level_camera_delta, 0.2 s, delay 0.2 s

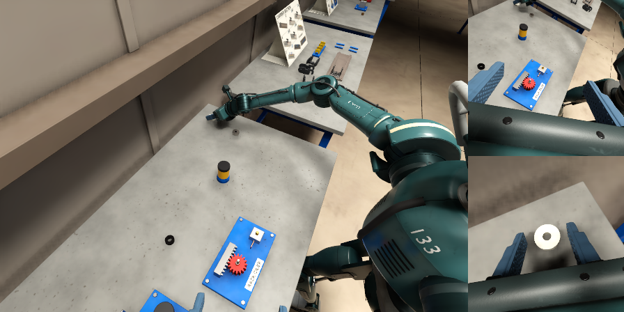R -42 709 896, -60 65 46, 61 1 79, 56. L 40 410 72, 17 44 88, 98 -9 -15, 110. Base. Camera 736, 6 74 67, 100 -7 0

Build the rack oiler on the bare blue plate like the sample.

R494510504500500500500 L500500500 B500500500
